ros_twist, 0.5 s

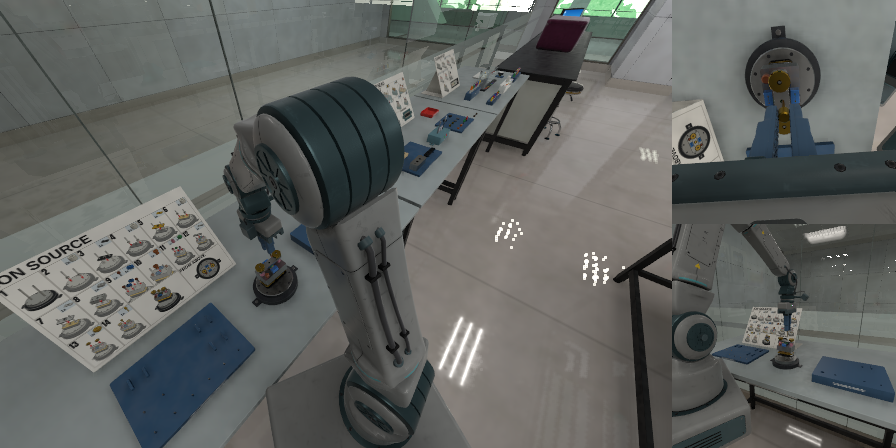R 459 135 187, 1 -1 -100, -87 -49 0, 11. Base. Camera -1 120 699, 65 -26 -71, -37 -93 0

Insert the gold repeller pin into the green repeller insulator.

twist: {linear: {x: -0.004, y: 0.011, z: -0.030}, angular: {x: 0.00, y: 0.00, z: 0.00}}
gripper: {position: 0.006}
cmd_vel: {linear: {x: 0.000, y: 0.000}, angular: {z: 0.000}}
